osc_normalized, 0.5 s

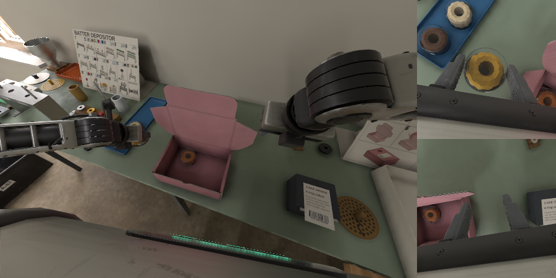R 358 -121 254, 44 -5 -90, -11 -99 0, 50. L 390 319 120, 57 14 -81, 21 -98 -2, 66. Base. Head 9 54. Camera 112 11 536, 58 9 -81, 15 -99 0

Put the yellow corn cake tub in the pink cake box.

[0.000, 0.000, 0.000, 0.000, 0.000, 0.000, 0.08, -0.089, -0.707, 0.060, -0.026, 0.115, -0.146, -0.10, 0.000, 0.000, 0.000, 0.000, 0.000]
